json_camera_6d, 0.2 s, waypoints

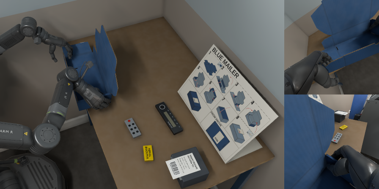R -168 21 1309, 37 18 91, 61 70 -38, 3, tips 18 39 123, 20 59 126, 3 55 125, -12 51 120, -28 54 109. L -405 -186 1411, 5 75 66, -92 30 -26, 55, tips 15 -12 124, 21 -82 125, 4 -82 125, -12 -83 122, -28 -85 109. Base. Camera 1941, 0 -62 -78
{"right": {"position": [-0.168, 0.021, 1.309], "rotation": [0.701, -0.696, -0.153, 0.607, 0.696, -0.383], "gripper": 0.003, "thumb": [0.018, 0.039, 0.123], "index": [0.020, 0.059, 0.126], "middle": [0.003, 0.055, 0.125], "ring": [-0.012, 0.051, 0.120], "little": [-0.028, 0.054, 0.109]}, "left": {"position": [-0.405, -0.186, 1.411], "rotation": [0.391, 0.596, -0.702, -0.919, 0.298, -0.259], "gripper": 0.055, "thumb": [0.015, -0.012, 0.124], "index": [0.021, -0.082, 0.125], "middle": [0.004, -0.082, 0.125], "ring": [-0.012, -0.083, 0.122], "little": [-0.028, -0.085, 0.109]}, "base": [0.000, 0.000, 0.000]}

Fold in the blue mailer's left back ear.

{"right": {"position": [-0.169, 0.021, 1.305], "rotation": [0.703, -0.695, -0.154, 0.607, 0.698, -0.380], "gripper": 0.000, "thumb": [0.022, 0.068, 0.109], "index": [0.020, 0.045, 0.120], "middle": [0.004, 0.048, 0.121], "ring": [-0.012, 0.051, 0.120], "little": [-0.028, 0.054, 0.109]}, "left": {"position": [-0.406, -0.187, 1.410], "rotation": [0.391, 0.596, -0.702, -0.919, 0.297, -0.259], "gripper": 0.055, "thumb": [0.015, -0.012, 0.124], "index": [0.021, -0.082, 0.125], "middle": [0.004, -0.083, 0.125], "ring": [-0.012, -0.083, 0.122], "little": [-0.028, -0.085, 0.110]}, "base": [0.000, 0.000, 0.000]}
